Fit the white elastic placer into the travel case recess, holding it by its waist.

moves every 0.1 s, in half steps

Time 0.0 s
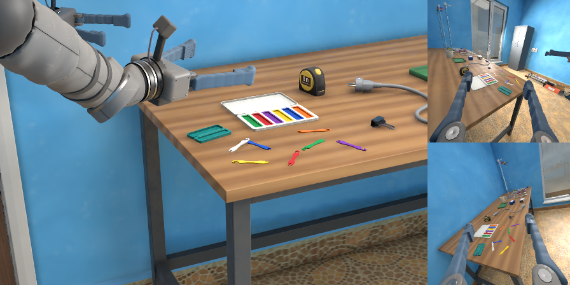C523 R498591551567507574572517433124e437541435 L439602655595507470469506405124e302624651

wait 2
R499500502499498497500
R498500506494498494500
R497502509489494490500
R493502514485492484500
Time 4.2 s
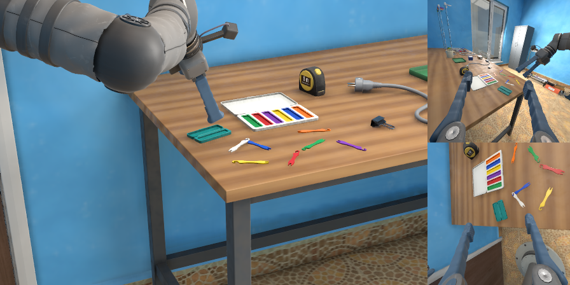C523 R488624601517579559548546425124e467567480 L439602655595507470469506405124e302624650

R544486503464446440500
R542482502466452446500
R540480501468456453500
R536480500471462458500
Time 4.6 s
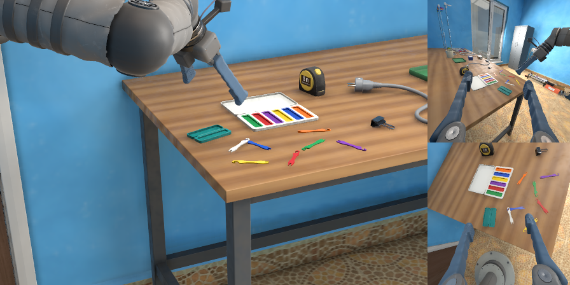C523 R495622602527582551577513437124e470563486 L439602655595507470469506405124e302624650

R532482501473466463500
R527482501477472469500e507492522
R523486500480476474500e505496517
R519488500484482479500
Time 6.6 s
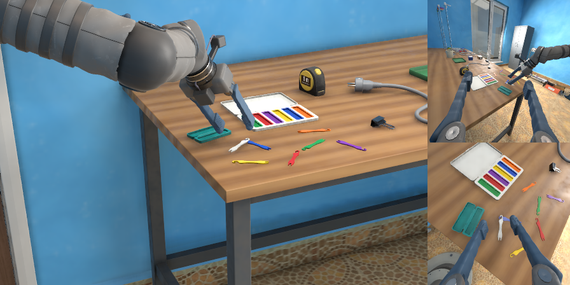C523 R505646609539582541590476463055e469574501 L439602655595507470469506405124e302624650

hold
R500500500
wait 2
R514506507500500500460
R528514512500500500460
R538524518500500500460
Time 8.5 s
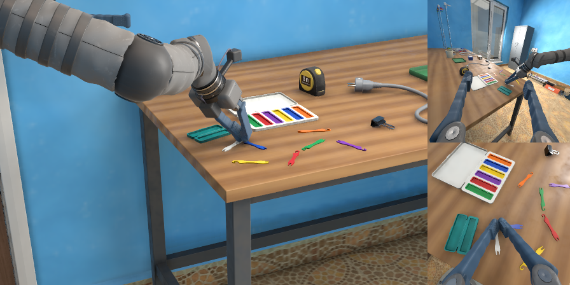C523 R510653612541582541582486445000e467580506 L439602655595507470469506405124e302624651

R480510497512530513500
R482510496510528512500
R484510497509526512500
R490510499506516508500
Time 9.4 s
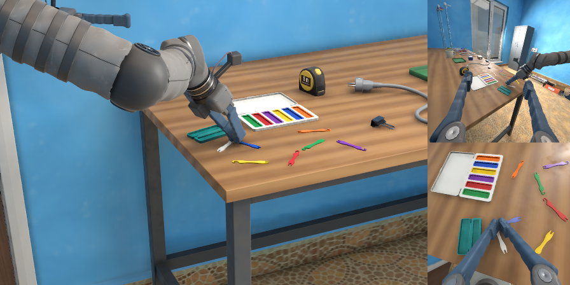C523 R506654612542582539568500427000e466583505 L439602655595507470469506405124e302624651

R497490497
R504488489
R513490481
R514500479
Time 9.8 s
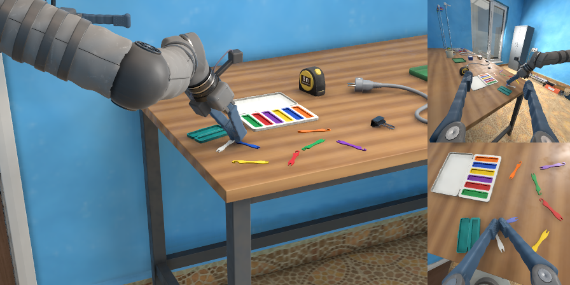C523 R507652610542582539568500427000e466582504 L439602655595507470469506405124e302624651

R510508484
R503512491
R499514497
R496510501
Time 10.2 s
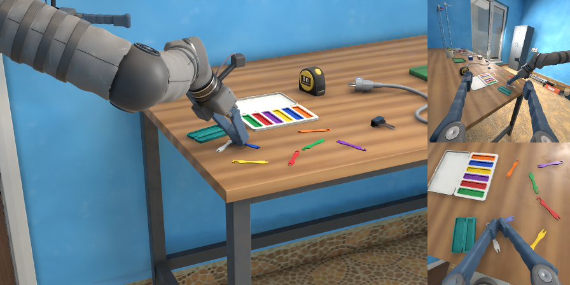C523 R508654608542582539568500427000e466582502 L439602655595507470469506405124e302624651

R490506505
R488502504
R485500505
R485500505
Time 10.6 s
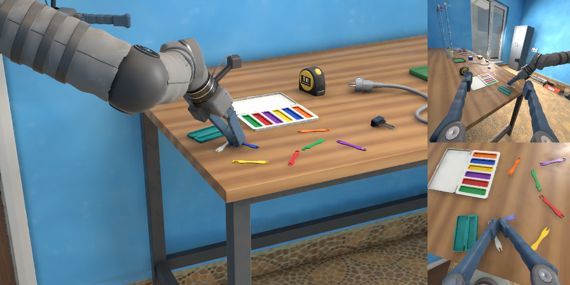C523 R506655609542582539568500427000e466583503 L439602655595507470469506405124e302624651

R485498505
R493494502
R498486499
R501478498499496497500
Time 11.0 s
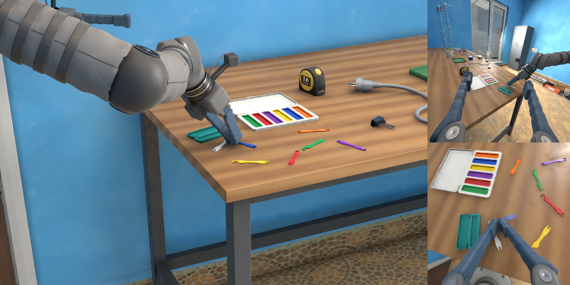C523 R505653609542582539568500427000e466583503 L439602655595507470469506405124e302624651

R498472499497488497540
R494474500496478494540
R491478501494468492540
R487482502493462489540
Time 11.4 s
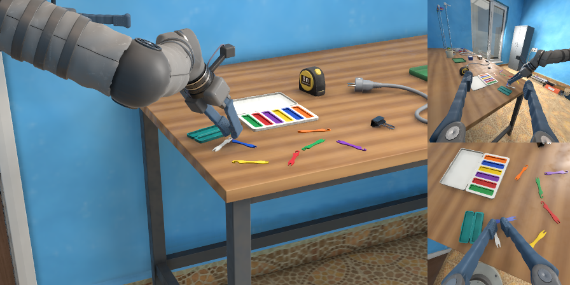C523 R504649609540582542576496435009e467580500 L439602655595507470469506405124e302624651

R485486501491460488540
R480490501491460488521
R480490501491460488500
R478492501491458488500
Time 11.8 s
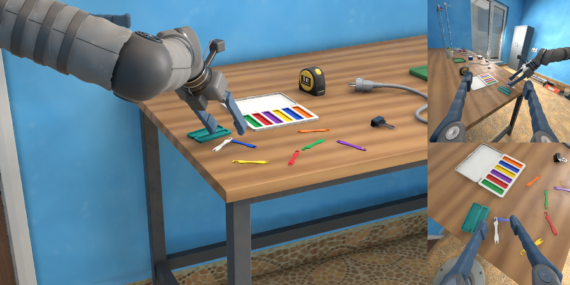C523 R500647609535581547590486458055e468577498 L439602655595507470469506405124e302624651

R478494501491458490500
R479494499491460490500
R481494500491464490500
R483494500493468491500
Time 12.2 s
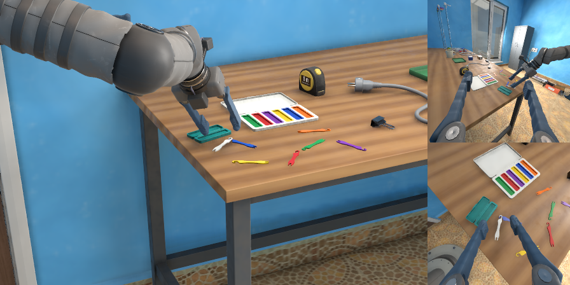C523 R497646609528582550596478481055e469574496 L439602655595507470469506405124e302624651

R487494500494476494500
R492496499497484497500
hold
hold
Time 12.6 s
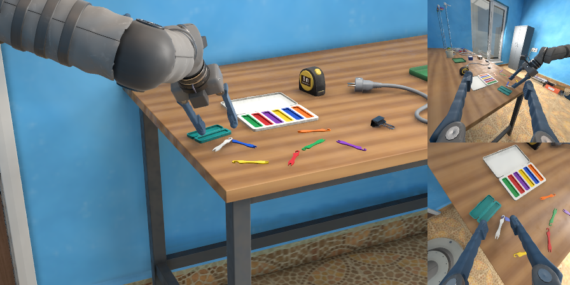C523 R495645609526582551597476491055e469572495 L439602655595507470469506405124e302624651

hold
R502500501
hold
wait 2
R502502501501504503462
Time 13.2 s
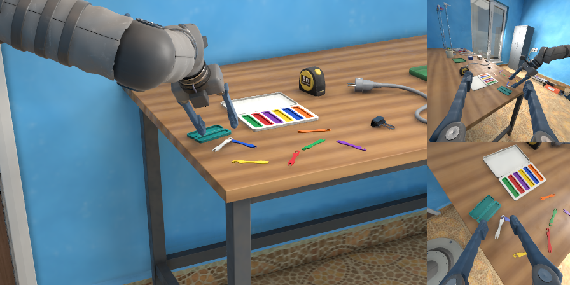C523 R495645609526582551597476490055e469572495 L439602655595507470469506405124e302624651

R504502501502510505500
R508504503504516508500
R509506503506520508500
R511508506507524511500
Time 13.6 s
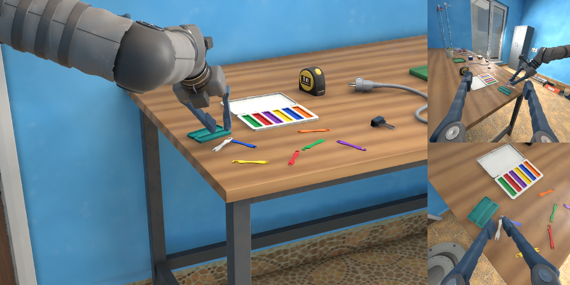C523 R497646610527582551596481481017e469573496 L439602655595507470469506405124e302624651

R511510506509526512500
R513512507508530513500
R513514505510532514500
R511516504509530516500
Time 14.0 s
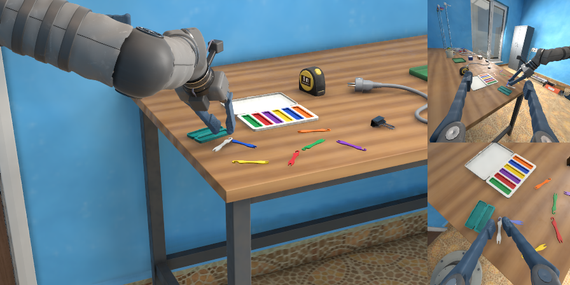C523 R499648611529582550593489465017e468575498 L439602655595507470469506405124e302624651

R508516503508528513500
R506514502507524511500
R503512503506520508500
R504512501504516508500
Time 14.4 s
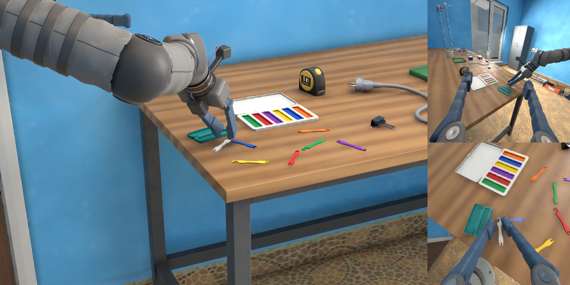C523 R500650611530582549587497451017e468578499 L439602655595507470469506405124e302624651

R502514501502510505500
R502518501501506503500
R501520498
R500518500
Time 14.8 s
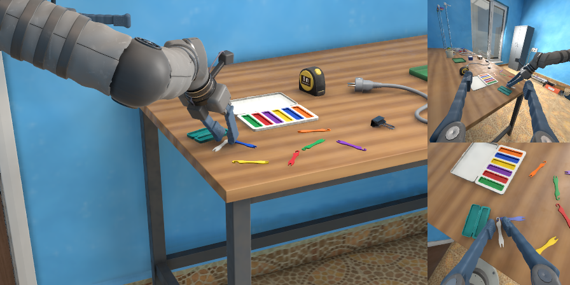C523 R500654611530582548585500447017e467580500 L439602655595507470469506405124e302624651

R500512500
R499506502
R500504500
R500504500500500500492
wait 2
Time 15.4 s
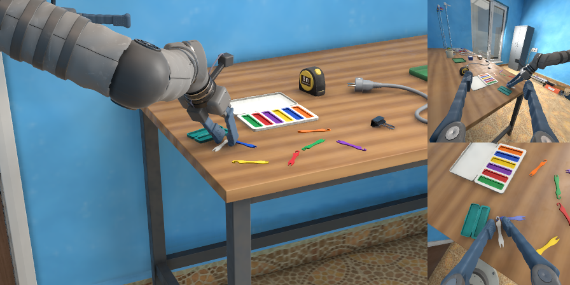C523 R500654611530582549585500447016e467580500 L439602655595507470469506405124e302624651

hold
hold
hold
R499502502500500500497
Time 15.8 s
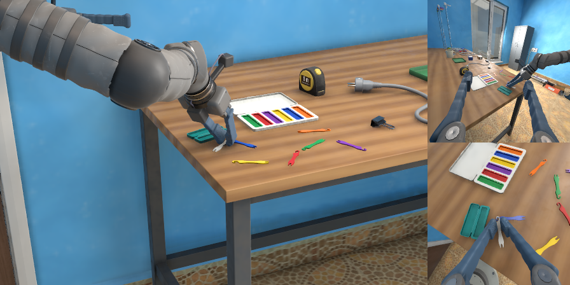C523 R500655611531582548585500447005e467580500 L439602655595507470469506405124e302624651

hold
hold
hold
R498494499
R500482500500500500521
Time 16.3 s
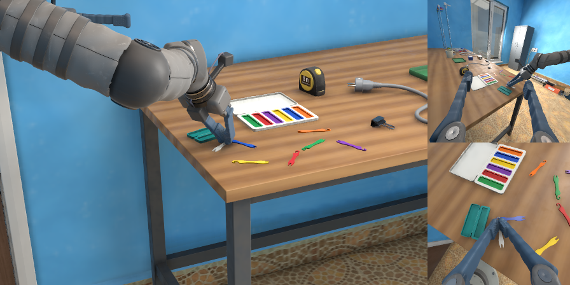C523 R500654611531582548585500447000e467580500 L439602655595507470469506405124e302624651

R509476499502504501500
R522480499502508501500
R529490497501510503500
R530496500499510502500
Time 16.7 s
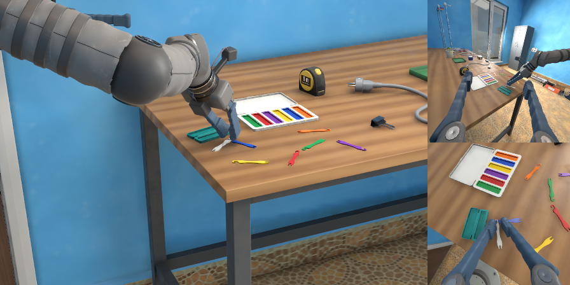C523 R503651611532582548583501444024e467579500 L439602655595507470469506405124e302624651

R530500500501510503500
R530504500502512501500
R530510498502512501500
R529514497500512500500
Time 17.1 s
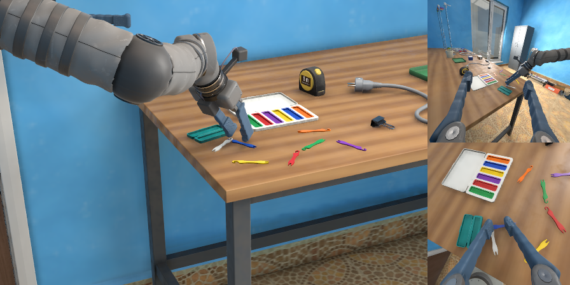C523 R508651611534582546579502439027e467579502 L439602655595507470469506405124e302624651

R520516499
R511512500
R502508501
hold
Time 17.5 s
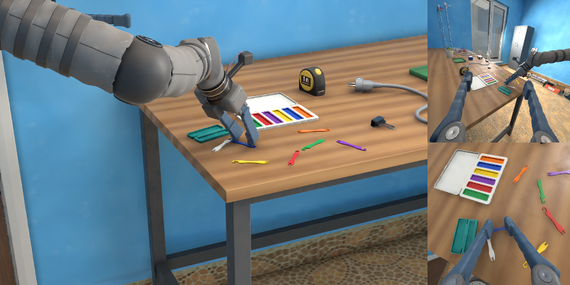C523 R510653611535582545577502436027e467580503 L439602655595507470469506405124e302624651

hold
R500502500500500500530
hold
hold
hold
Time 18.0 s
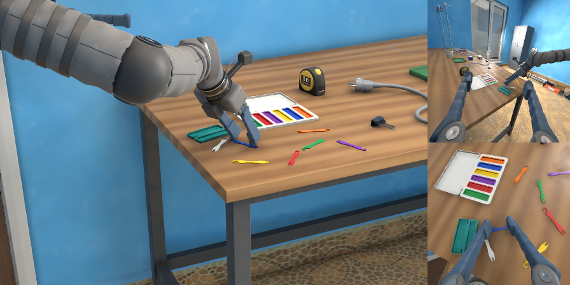C523 R510653611536582545577502436050e467580503 L439602655595507470469506405124e302624651

hold
hold
hold
R501496498
R501486498
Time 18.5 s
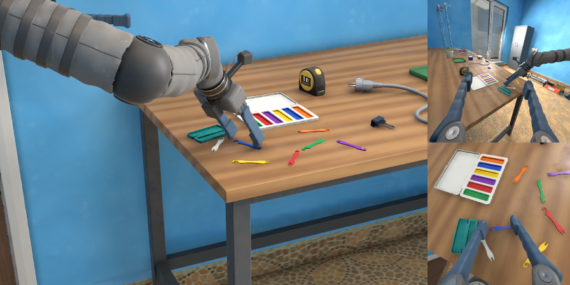C523 R510653611536582545577501436057e467580503 L439602655595507470469506405124e302624651

R496476499499496497500
R489466500496490494500
R477470500493482491500
R467476499488476487500
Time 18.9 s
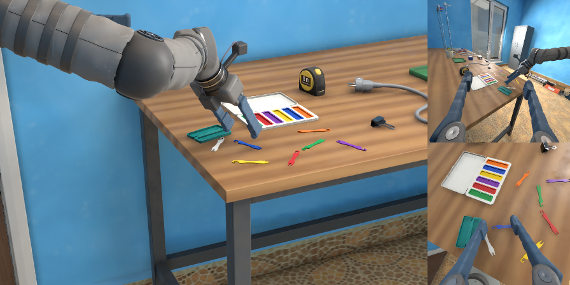C523 R508648611536582545581497441057e468578502 L439602655595507470469506405124e302624651

R456486499486470485500
R453488500485468482500
R453492500485468482500
R456492499486470485500
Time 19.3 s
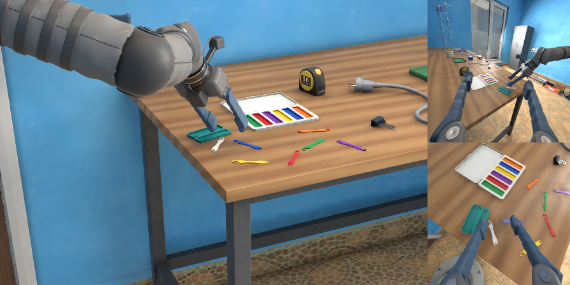C523 R500646611536582545589483458057e469576500 L439602655595507470469506405124e302624651

R462494499488476487500
R471494498491482490500
R484496498494488494500
hold
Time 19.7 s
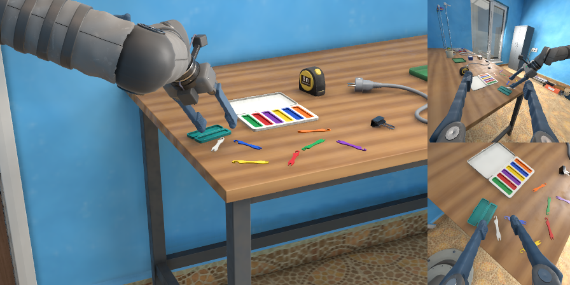C523 R495645610537582544592476469057e469575500 L439602655595507470469506405124e302624651

hold
hold
hold
R504500506500498500460
R508500513500494500460
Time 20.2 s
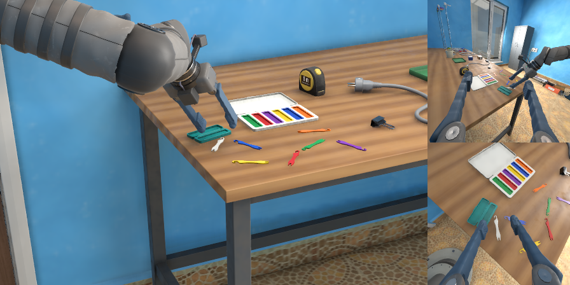C523 R495645610536582544592476470057e469575500 L439602655595507470469506405124e302624651

R510504519500490500460
R512508521500488500500
R512516521500486500461
R512520521500484500500
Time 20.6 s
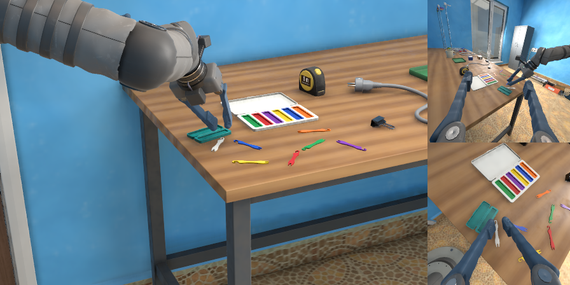C523 R497646614533582546594476476017e469574502 L439602655595507470469506405124e302624651

R511526517502486501500
R507528509502490501500
R503528503
R501524503
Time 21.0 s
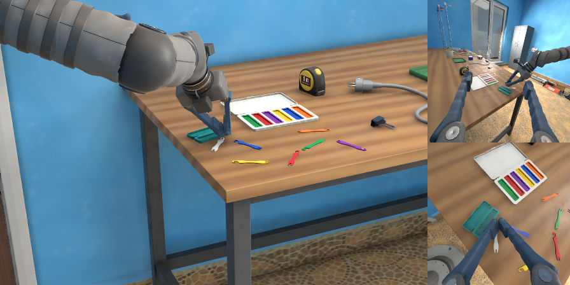C523 R499652616530582549596476482000e469576504 L439602655595507470469506405124e302624651

R501520503
R500516500
R495510496500506500500
R490506492501514503500
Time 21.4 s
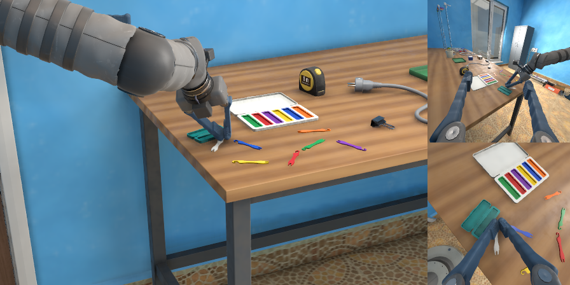C523 R499654616530582549595476481000e468577504 L439602655595507470469506405124e302624651

R486502486503522503500
R483502483502528505500
R480502480504534506500
R480502478504536506500
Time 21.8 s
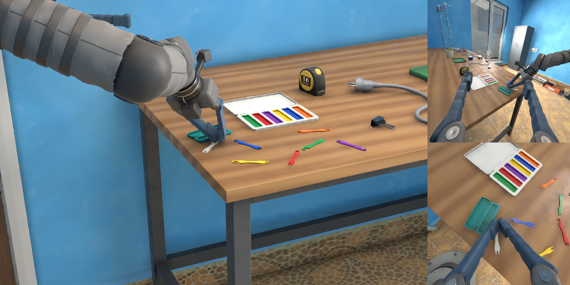C523 R496654613536582545591480464000e467580503 L439602655595507470469506405124e302624651

R482504472504538506500
R490504469504538506500
R498504465504538506500
R505504462504538506500
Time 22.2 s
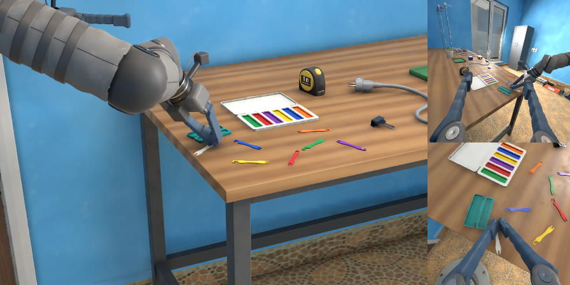C523 R494654608543582539582484444000e466583501 L439602655595507470469506405124e302624651

R510504461504538506500
R513504462505538504500
R517504466505538504500
R518504466505538504500
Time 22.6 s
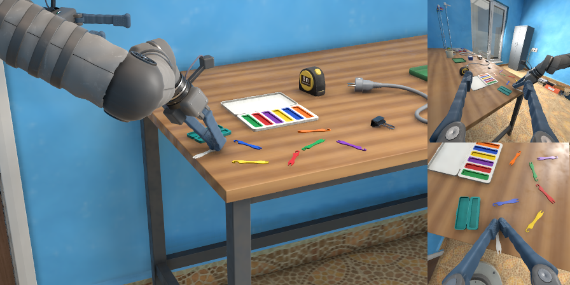C523 R496654602548582532567489427000e464585499 L439602655595507470469506405124e302624651

R518504466505538504500
R517504466507538505500
R515502463508538503500
R511504464508538503500
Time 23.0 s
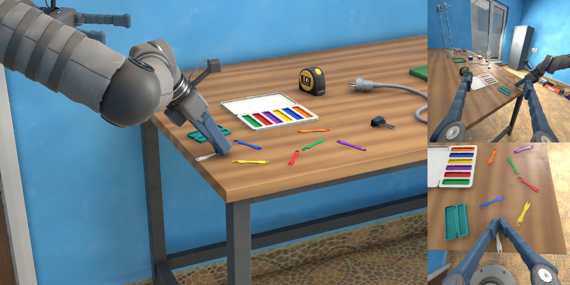C523 R499654596552582525552493415000e463587498 L439602655595507470469506405124e302624651

R505504463506538502500
R498504465506538502500
R490504469506536502500
R484502473506532502500
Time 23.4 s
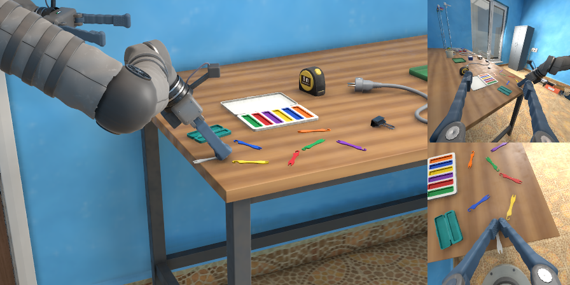C523 R499654590556582515529498404000e462589497 L439602655595507470469506405124e302624651

R486504480504528501500
R484502486502522501500
R490502492
R495502496500506500500
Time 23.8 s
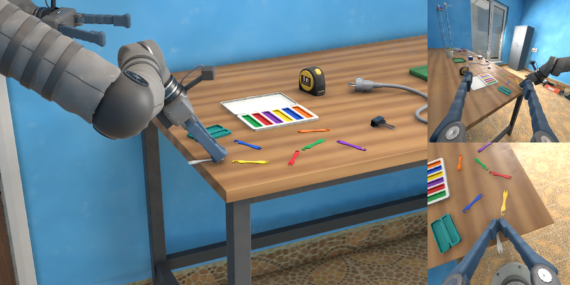C523 R496654587557582510518500402000e461591498 L439602655595507470469506405124e302624651

hold
hold
hold
R494502506500494500500
R490502511500486500500
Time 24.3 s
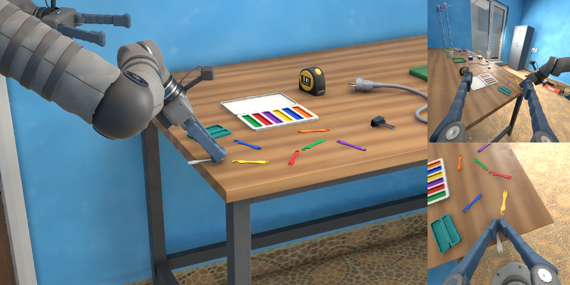C523 R496654588557582511518500402000e460591498 L439602655595507470469506405124e302624651

R483502517499480502500
R483502519499478502500
R483502519500478500500
R486502516500482500500
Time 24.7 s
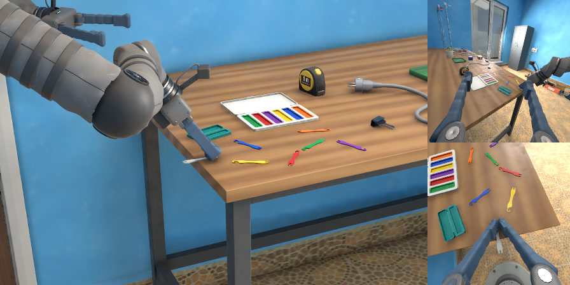C523 R494654590555582516529500404000e461591497 L439602655595507470469506405124e302624651

R490498511500488500500
R494492506500494500518
R495486502501498496500
R494482500503498492500
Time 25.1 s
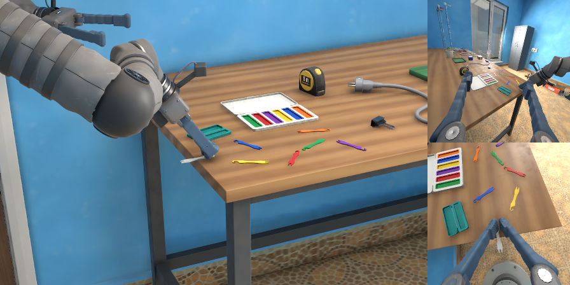C523 R492653591555581520534500406013e461590496 L439602655595507470469506405124e302624651

R487484500505498485500
R479488499507496479500
R475494498509496474500
R473498497510496472500
